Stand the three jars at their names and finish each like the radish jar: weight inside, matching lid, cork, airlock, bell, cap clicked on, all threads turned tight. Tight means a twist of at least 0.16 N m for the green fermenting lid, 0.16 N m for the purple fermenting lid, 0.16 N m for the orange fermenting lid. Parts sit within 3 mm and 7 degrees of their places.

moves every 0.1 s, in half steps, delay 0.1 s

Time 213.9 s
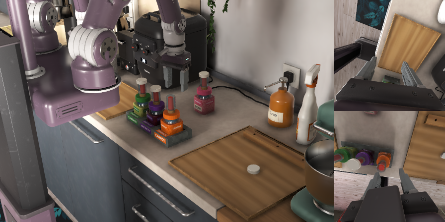C527 R501677633500600503581502442056e482557605 L414686713500600500570500572069e408563691

R571544434498526500500
R569548434499526498500
R569548434500526498500
R569548434500526498500
R569548434498526500500
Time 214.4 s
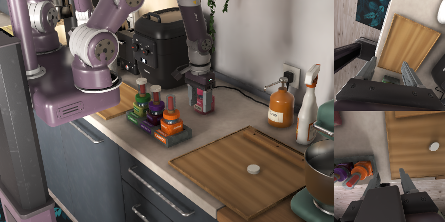C527 R521690614499600502563503422056e502569596 L414686713500600500570500571069e408563691

R569548434498526500500
R569548434499526498500
R568548436499526498500
R568548436499526498500
R568550436499526498500
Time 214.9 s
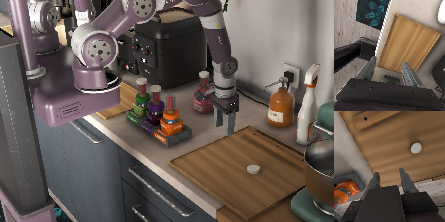C527 R540703597499600502542502409056e515583584 L414686713500600500570500572069e408563691

R566550435499524498500
R563550441499522498500
R555546447499522498500
R538538461498516500500
R524528477499510498500
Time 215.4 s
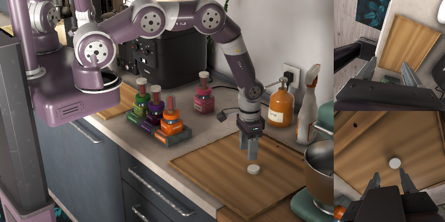C527 R556716582499600501522501402056e522599574 L415686713500600500570500572069e408563691

R510516490
hold
R498500500
hold
hold
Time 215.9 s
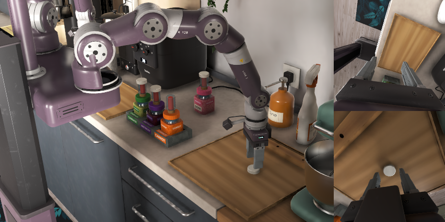C527 R558719580500600500519500402056e523601573 L414686713500600500570500572069e408563691

hold
hold
R498498501
hold
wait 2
R499514498
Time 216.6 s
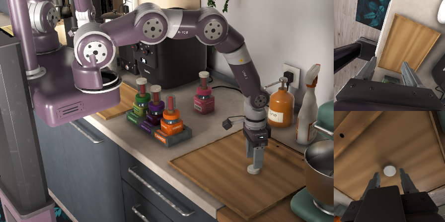C527 R558719580500600500519500402056e523601573 L414686713500600500570500572069e408563691

R497530495500500502500
R497534497
R499528498
R498516500
hold
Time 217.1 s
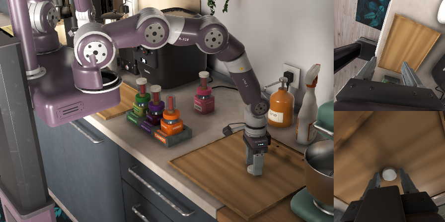C527 R558726580499600500519500402056e523609573 L415686713500600500570500572069e408563691

hold
R499498498500500498478
hold
R498498500500500500500
hold
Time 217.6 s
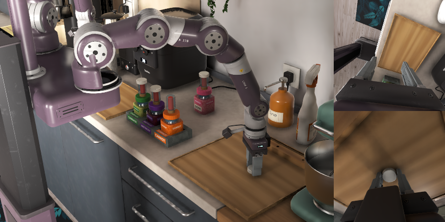C527 R558727580500600500519500402039e523609573 L414686713500600500570500572069e408563691

R498494500
R498476500500500500493
R490454506500496500504
R467442527500488500500
R444438549500480500500
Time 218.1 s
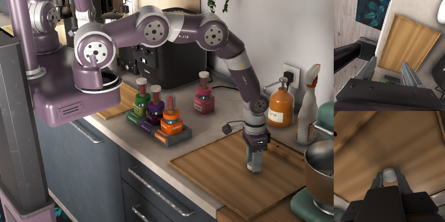C527 R557720581500600500521500402039e522600575 L415686713500600500570500572069e408563691

R431438560500476502500
R426442565500472502500
R423446566501472502500
R423446566501472502500
R423446566500472502500
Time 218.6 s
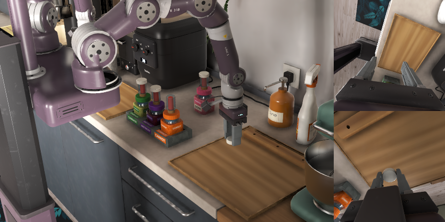C527 R538705598501600500544500410039e512581589 L414686713500600500570500572069e408563691

R423446566500472502500
R423448566501472502500
R423448566501472502500
R423446566501472502500
R423446566500472502500
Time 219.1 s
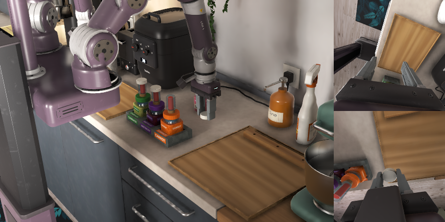C527 R518690616500600500565500424039e496567601 L414686713500600500570500572069e408563691

R421450566500472502500
R421454568501470502500
R423466566501472502500
R430482562501474502500
R451506542500482502500
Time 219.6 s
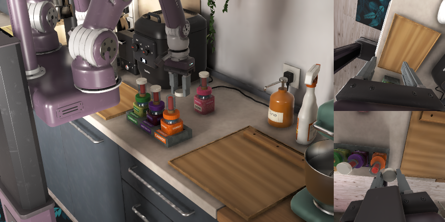C527 R498679635500600500583500444039e479560609 L414686713500600500570500572069e408563691

R473524520500490500500
R490520508502496500500
hold
hold
hold
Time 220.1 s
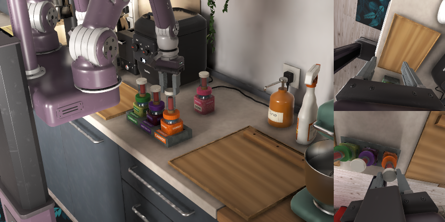C527 R493683640500600500586500450039e478563612 L415686713500600500570500571069e408563691

hold
hold
R499504496509498496500
R497510493516498491500
R497510493517500490500
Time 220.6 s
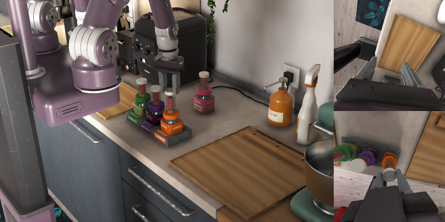C527 R493683640502600504587500450039e477562612 L414686713500600500570500572069e408563691

R497508495514500493500
R499504498509500496500
R502502500
R503500503
R503500503498500501500
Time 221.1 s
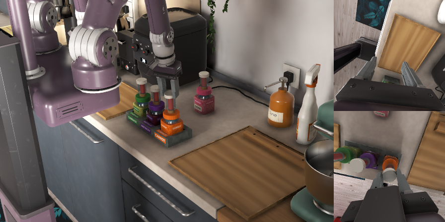C527 R493685639507599512587500450039e477563611 L414686713500600500570500572069e408563691

R500500498490500506500
R500502498484500509500
R499504496484500509500
R499504496488500507500
hold
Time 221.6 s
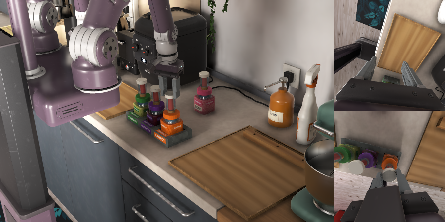C527 R493686640501600502587500450039e478565614 L414686713500600500570500572069e408563691

hold
hold
hold
R500498498500500500510
R500498498500500500509
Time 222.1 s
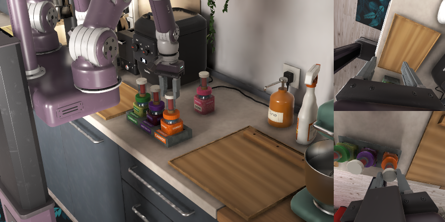C527 R493686640499600500587501450042e479565614 L414686713500600500570500572069e408563691

hold
hold
hold
R499490498
R499482498
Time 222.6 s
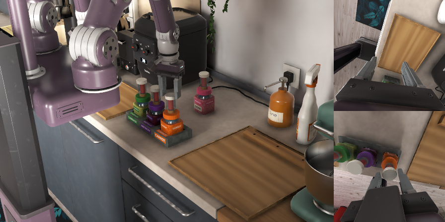C527 R493686640499600500587501450048e478565614 L414686713500600500570500572069e408563691

R501480496
R501484496
hold
hold
R499498498
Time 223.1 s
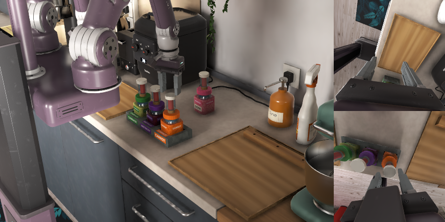C527 R493683640499600500587501450048e478563612 L414686713500600500570500572069e408563691

R499498498500500500474
hold
hold
hold
R499502496
R499510496
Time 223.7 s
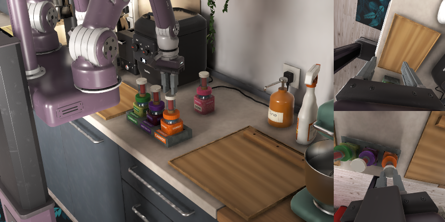C527 R493683640499600500587500450022e478563612 L414686713500600500570500572069e408563691

R497514495
R497514495
R499512496
R499514496
R499518496
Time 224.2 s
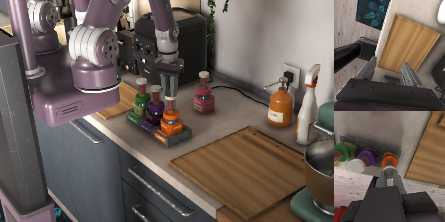C527 R493685640500600500587500450022e478564613 L414686713500600500570500572069e408563691

hold
R499518496
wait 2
R499508496
R497500493
R492486482
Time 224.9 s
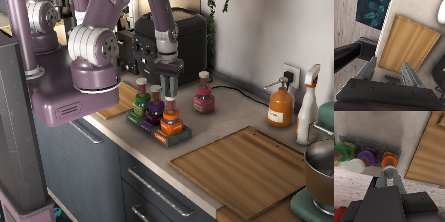C527 R493685639500600500587500450022e478564613 L414686713500600500570500572069e408563691

R482472463
R468454443
R457444427
R454442422
R458448425498502500540
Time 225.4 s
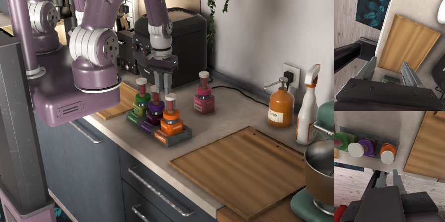C527 R485675627500600501587500450022e472551602 L414686713500600500570500572069e408563691

R467466439498502500540
R478486460500500502540
R488498479
hold
hold
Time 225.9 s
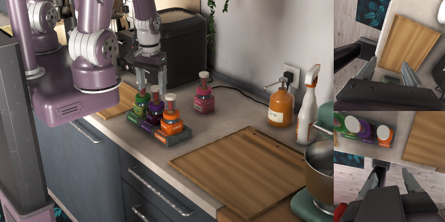C527 R479669616500600500586501450070e468545596 L414686713500600500570500572069e408563691

hold
hold
hold
hold
R501498496
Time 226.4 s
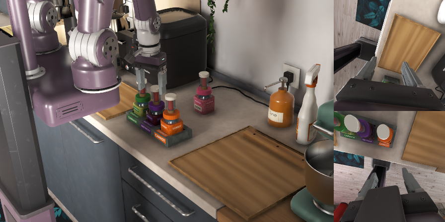C527 R479669616500600500586501450070e468545596 L414686713500600500570500572069e408563691

hold
R499500496
R499500496
hold
hold
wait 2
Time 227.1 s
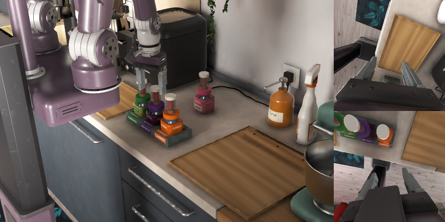C527 R479669616500600500586500450070e468545596 L414686713500600500570500572069e408563691

hold
hold
hold
hold
hold
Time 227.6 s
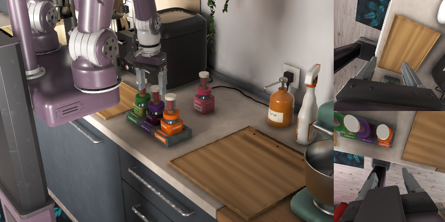C527 R479669616500600500586500450070e468545596 L414686713500600500570500571069e408563691

done
